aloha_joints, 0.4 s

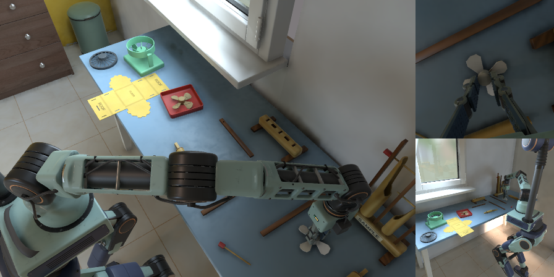R joints 53 70 32 47 -32 69 -102, 544 -446 757, 0 -1 -100, 96 -28 1, 25. Torso joints 264. Base. Camera 83 -527 1632, 39 49 -78, 78 -62 0
[0.922, 1.220, 0.553, 0.827, -0.562, 1.199, -1.779, 0.18, 0.264, 0.000, 0.000, 0.000]

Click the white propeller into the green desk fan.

[0.923, 1.065, 0.568, 0.979, -0.531, 1.214, -1.711, 0.00, 0.264, 0.000, 0.000, 0.000]
